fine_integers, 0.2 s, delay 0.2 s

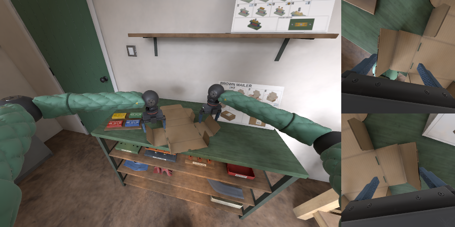R 763 -223 79, 0 3 -100, 26 -97 -3, 110. L 666 126 78, 0 -3 -100, 27 -96 3, 110. Base. Head 3 35. Camera 149 4 564, 81 4 -58, 5 -100 0
76312,-22265,7916,-30874,-4070,1,11000,66604,12630,7802,30849,4284,18,11000,0,0,0,460,6118

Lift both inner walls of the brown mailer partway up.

76225,-22055,7212,-30208,-4030,210,5708,66552,12525,7203,30173,4163,247,5711,-3,-3,0,430,6119
